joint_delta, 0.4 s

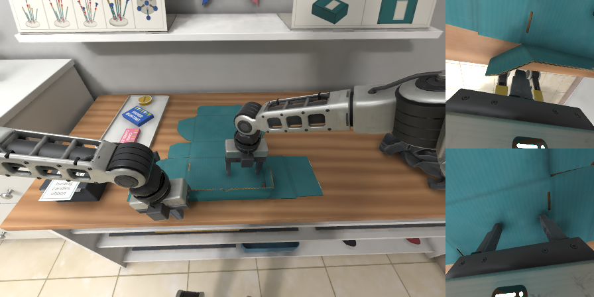R joints 85 12 -115 78 91 -64 61, 462 -33 15, 0 0 -100, 11 -99 0, 80. L joints 77 51 -107 130 66 -64 89, 299 129 44, 3 -20 -98, 10 -98 20, 0. Torso joints 406. Base. Head 4 48. Camera 116 5 497, 67 5 -74, 7 -100 0

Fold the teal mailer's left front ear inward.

R484494495483496511494501 L501498502492508501492500 T499 B500500500
